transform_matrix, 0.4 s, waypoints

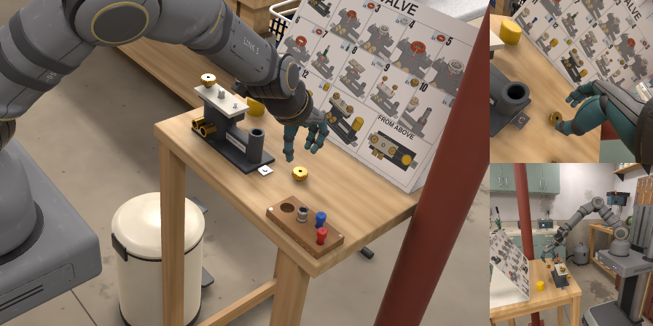R 563 -94 60, 0 0 -100, 100 -1 0, 38, tips 13 14 105, 20 64 106, 6 65 105. Base. Camera -52 -610 644, 54 57 -62, 77 -64 7
matrix: 0.007 1.000 0.001 0.563 1.000 -0.007 0.001 -0.094 0.001 0.001 -1.000 0.060; gripper: 0.038; thumb: 0.013 0.014 0.105; index: 0.020 0.064 0.106; middle: 0.006 0.065 0.105
base: 0.000 0.000 0.000

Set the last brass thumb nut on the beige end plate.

matrix: 0.007 1.000 0.004 0.564 1.000 -0.007 -0.002 -0.100 -0.002 0.004 -1.000 0.017; thumb: 0.013 0.015 0.105; middle: 0.006 0.064 0.105
